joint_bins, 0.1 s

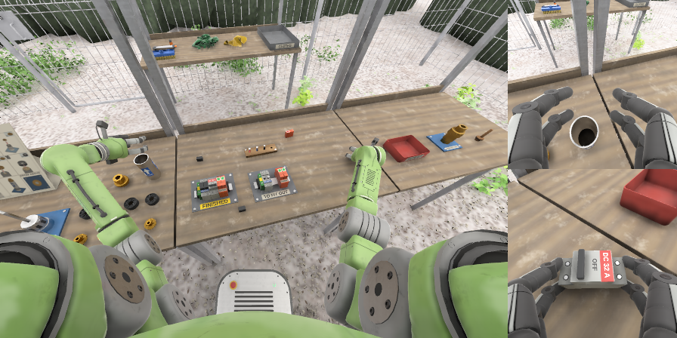R joints 28 4 60 28 6 -55 116, 653 -530 37, 57 -42 -71, -59 -81 1, 76, tips 18 -46 146, 18 47 146, -18 46 147, -18 -46 146. L joints 44 -14 76 55 66 -92 74, 588 466 213, 82 -6 -57, -8 -100 -1, 54, tips 18 35 147, 18 -35 146, -18 -35 146, -18 35 147. Torso joints 710. Base. Head 0 54. Camera 107 -1 706, 58 0 -81, 0 -100 0

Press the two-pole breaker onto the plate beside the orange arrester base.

128 126 134 130 131 122 129 125 128 128 128 128 128 128 128 128 128 128 128 128 128 128 128 128 128 128 128 109 128 128 128 128 128 128 128 128 128 128 128 128 128 128 128 128 128 128
